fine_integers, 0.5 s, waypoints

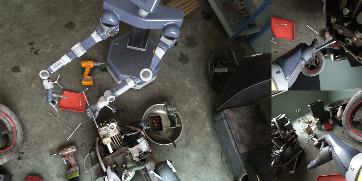R 614 -466 346, 24 78 -58, 95 -32 -2, 69, tips 15 -12 123, 15 101 125, 6 44 75, -10 40 66, -22 39 60. L 688 -257 344, 84 -53 10, 7 29 95, 0, tips 54 -100 78, 23 -47 56, 5 -45 53, -12 -42 47, -29 -42 44. Base. Camera 930 -4 1641, -38 4 -92, -16 98 11
61450,-46627,34630,-19439,-13829,-9822,6906,1538,-1190,12312,1532,10075,12527,601,4358,7464,-1004,3974,6588,-2150,3883,5952,68756,-25683,34412,11937,8994,5818,0,5445,-10002,7804,2252,-4682,5636,492,-4484,5286,-1238,-4245,4685,-2910,-4223,4406,0,0,0

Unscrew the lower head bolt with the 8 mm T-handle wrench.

61446,-46622,34648,-19439,-13830,-9823,6916,1543,-1208,12329,1533,10530,12351,588,4289,7528,-1008,3976,6583,-2179,3829,6013,68658,-25723,34707,11984,9023,5783,0,5428,-9979,7827,2275,-4911,5485,491,-4781,5173,-1264,-4495,4613,-2951,-4374,4344,-11,-13,0
